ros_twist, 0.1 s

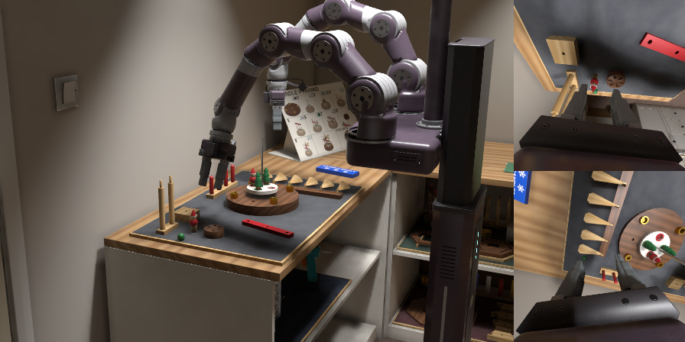R 509 -229 232, 0 0 -100, -44 90 0, 56. L 525 203 141, 5 39 -92, -99 12 0, 44. Base. Camera -409 1840 728, 42 -87 -28, -90 -43 0

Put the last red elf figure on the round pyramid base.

right_twist: {linear: {x: 0.000, y: 0.003, z: 0.001}, angular: {x: 0.00, y: 0.00, z: 0.00}}
right_gripper: {position: 0.056}
left_twist: {linear: {x: 0.059, y: 0.194, z: -0.054}, angular: {x: 0.54, y: -0.14, z: -0.65}}
left_gripper: {position: 0.044}
cmd_vel: {linear: {x: 0.000, y: 0.000}, angular: {z: 0.00}}
